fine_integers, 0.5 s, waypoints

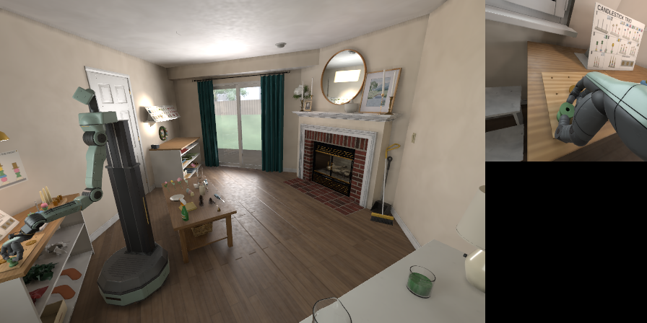R 634 -182 37, 32 -1 -95, -2 -100 0, 16, tips 23 31 128, 23 80 130, 8 53 86, -13 49 76. Base. Camera 1353 1292 853, -94 -16 -29, -15 99 -4
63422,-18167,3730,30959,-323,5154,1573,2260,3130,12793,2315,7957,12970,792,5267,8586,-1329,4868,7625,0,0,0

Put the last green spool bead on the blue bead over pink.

62837,-18638,7659,30956,-322,5161,73,2260,3905,12606,2502,7046,12666,793,5275,7798,-1327,4971,7047,2,5,0
